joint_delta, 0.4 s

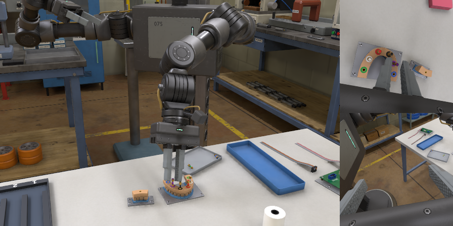R joints 76 64 -26 122 -65 51 -97, 378 -227 340, -8 90 -42, 99 13 10, 110. L joints 103 1 -140 47 -44 14 -171, 805 191 51, 51 10 -86, 58 -78 25, 17. Torso joints 606. Camera 1465 377 480, -89 -26 -37, -28 96 0

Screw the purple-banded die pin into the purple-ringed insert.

L503502495505508503481496
